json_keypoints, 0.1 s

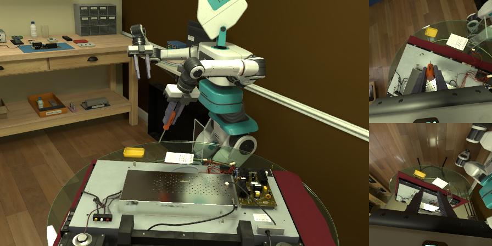R 480 -42 339, 0 57 -82, -100 -1 0, 46. L 509 483 320, 21 -33 -92, -97 -18 -16, 23. Base. Camera 923 1664 888, -34 -84 -42, -94 35 6
{"right": {"points": [480.6, -110.4, 437.4, 512.9, -41.5, 339.1, 447.4, -41.9, 339.0]}, "left": {"points": [484.1, 522.0, 431.0, 488.3, 479.2, 317.0, 529.6, 486.8, 323.6]}, "base": [0.0, 0.0, 0.000]}

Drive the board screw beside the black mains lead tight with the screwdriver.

{"right": {"points": [480.8, -110.8, 437.1, 512.8, -41.6, 338.8, 447.3, -42.2, 338.9]}, "left": {"points": [498.1, 480.6, 428.8, 514.7, 430.6, 320.5, 534.3, 435.2, 323.3]}}
